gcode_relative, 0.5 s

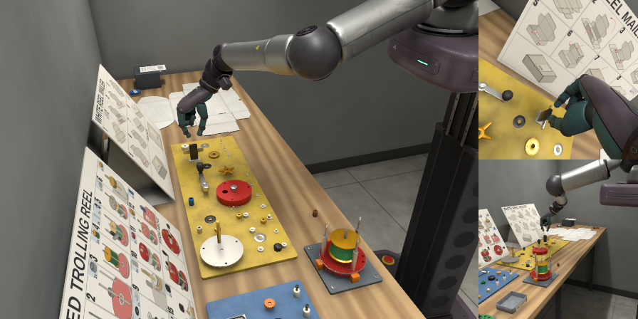R 632 -209 109, -1 0 -100, 100 9 0, 7, tips 15 32 124, 15 63 126, 7 44 74, -10 40 66, -21 39 60. Base. Camera 629 773 614, -11 -84 -53, -99 15 -3

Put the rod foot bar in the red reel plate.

G91 G1 X2.7 Y-3.3 Z-2.9 A0.0 B0.0 C0.3 S7.2
